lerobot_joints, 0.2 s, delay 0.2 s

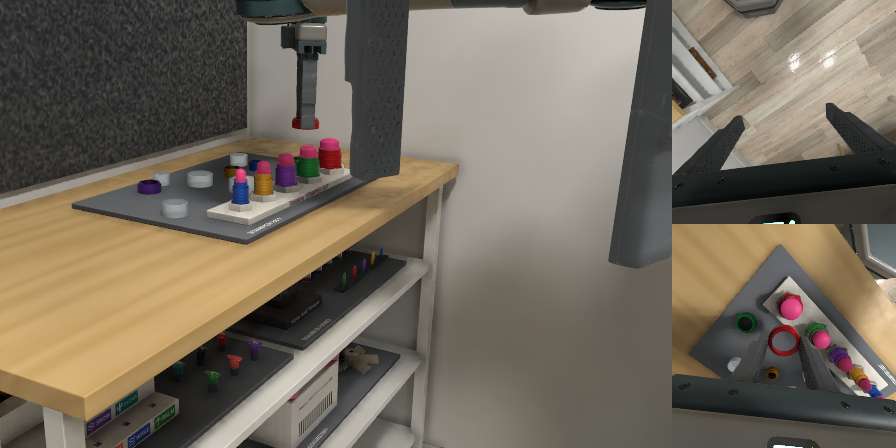R joints 83 36 90 104 95 95 69, 170 -763 114, 1 0 -100, 48 88 0, 47. L joints 102 20 -89 69 -81 98 -129, 716 115 266, 0 0 -100, 0 100 0, 128. Torso joints 651. Base. Camera 951 310 341, -60 -74 -30, -79 62 3
{"right_j1.pos": 83.3, "right_j2.pos": 35.8, "right_j3.pos": 90.0, "right_j4.pos": 103.5, "right_j5.pos": 95.0, "right_j6.pos": 95.4, "right_j7.pos": 69.4, "right_grip.pos": 37, "left_j1.pos": 102.2, "left_j2.pos": 19.6, "left_j3.pos": -89.4, "left_j4.pos": 69.3, "left_j5.pos": -80.9, "left_j6.pos": 98.3, "left_j7.pos": -129.5, "left_grip.pos": 100, "t1.pos": 650.5, "forward.pos": 0.0, "left.pos": 0.0, "turn_left.pos": 0.0}

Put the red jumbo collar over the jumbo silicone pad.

{"right_j1.pos": 80.3, "right_j2.pos": 36.9, "right_j3.pos": 90.5, "right_j4.pos": 108.8, "right_j5.pos": 96.0, "right_j6.pos": 98.0, "right_j7.pos": 7.1, "right_grip.pos": 29, "left_j1.pos": 102.2, "left_j2.pos": 19.6, "left_j3.pos": -89.4, "left_j4.pos": 69.3, "left_j5.pos": -80.9, "left_j6.pos": 98.4, "left_j7.pos": -129.5, "left_grip.pos": 100, "t1.pos": 649.3, "forward.pos": 0.0, "left.pos": 0.0, "turn_left.pos": 0.0}
